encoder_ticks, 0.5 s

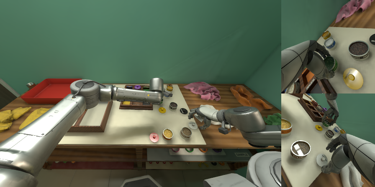R joints 69 115 -123 142 -11 -22 93, 386 -391 61, 6 2 -100, 96 29 6, 60, tips 12 13 134, 25 89 136, 6 88 136, -11 43 71. L joints 83 10 -86 87 45 -62 73, 612 -238 50, 0 0 -100, -84 55 0, 50, tips 13 -17 134, 25 -83 135, 7 -83 135, -11 -43 71. Torso joints 660. Base. Camera 137 -16 566, 74 -11 -67, -16 -99 0
2832,3351,654,3662,1920,1799,3109,60,12,13,134,25,89,136,6,88,136,-11,43,71,2987,2160,1067,3033,2559,1342,2882,50,13,-17,134,25,-83,135,7,-83,135,-11,-43,71,660,0,0,2048

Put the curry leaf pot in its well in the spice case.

2832,3351,654,3662,1920,1799,3109,60,13,13,134,25,89,136,6,88,136,-11,44,71,3004,2172,1084,3044,2582,1330,2869,33,14,-36,131,25,-72,134,7,-73,133,-11,-43,66,660,0,0,2048
